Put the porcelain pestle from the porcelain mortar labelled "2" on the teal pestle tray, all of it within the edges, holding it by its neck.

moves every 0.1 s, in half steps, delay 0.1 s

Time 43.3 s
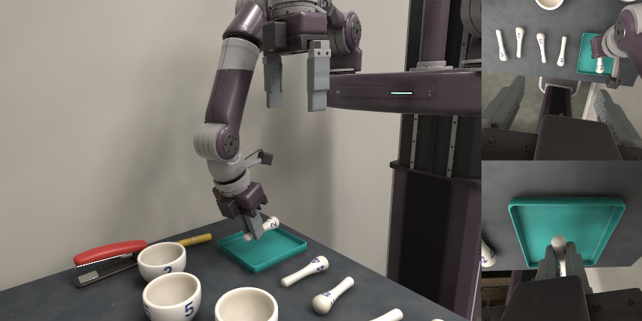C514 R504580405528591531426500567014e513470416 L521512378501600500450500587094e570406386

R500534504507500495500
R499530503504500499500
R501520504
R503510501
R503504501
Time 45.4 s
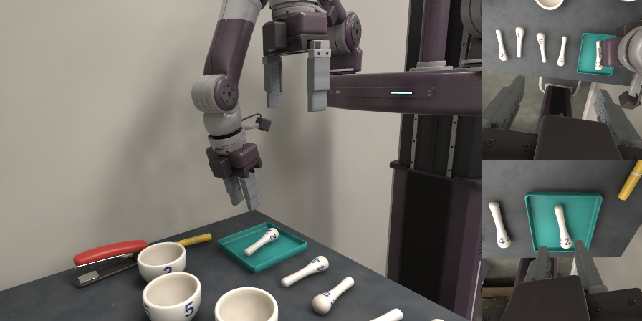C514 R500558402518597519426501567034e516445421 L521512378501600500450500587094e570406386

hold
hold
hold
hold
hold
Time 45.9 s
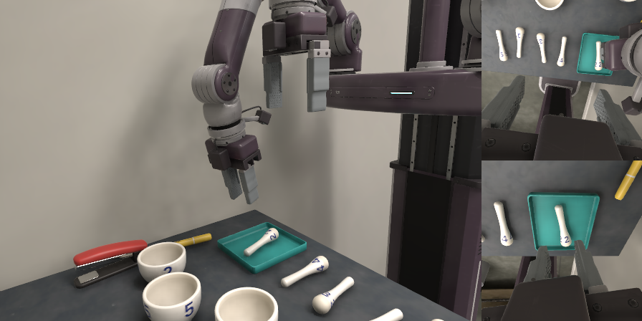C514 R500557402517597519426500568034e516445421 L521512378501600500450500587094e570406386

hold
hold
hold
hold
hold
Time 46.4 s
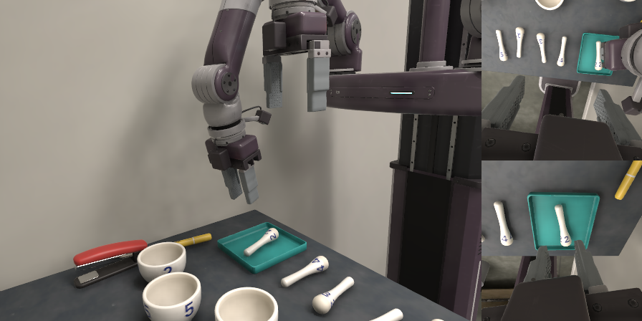C514 R500557402517597519426500568034e516445421 L521512378501600500450500587094e570406386

done
